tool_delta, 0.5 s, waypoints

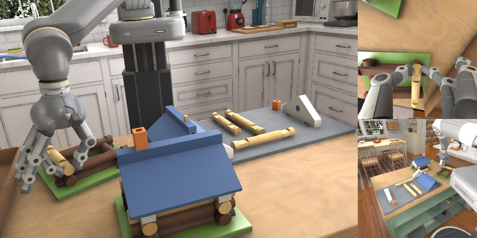R -288 341 624, -6 100 -2, -78 -6 -62, 18, tips 0 -23 175, 30 98 176, 0 19 178, -30 98 175. Base. Camera 410, -3 36 93, 100 7 0

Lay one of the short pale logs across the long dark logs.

R500500503500500500485t500507498i500500500m500489497r500500500 B500500500
